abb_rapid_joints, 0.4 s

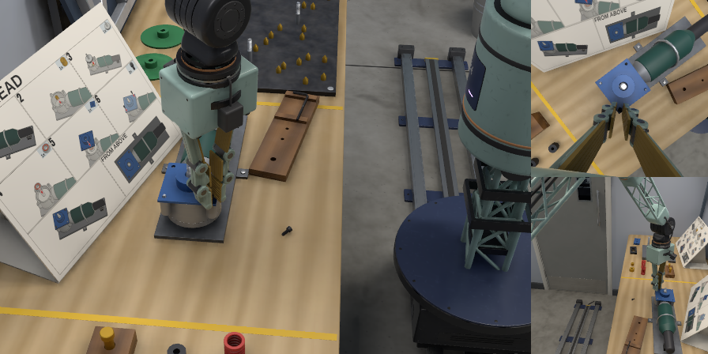R joints -44 45 93 -5 41 93, 652 564 104, 4 -4 -100, -71 -71 0, 15. Torso joints 164. Camera 485 1420 889, 7 -75 -66, -100 -9 0
MoveAbsJ [-43.7,45.5,93.3,-5.5,41.2,92.8], vmax, fine, tool0;
g_MoveTo 14.7;
Set_torso [164.0];

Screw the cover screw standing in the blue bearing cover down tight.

MoveAbsJ [-42.0,45.4,93.2,-0.1,41.3,87.1], vmax, fine, tool0;
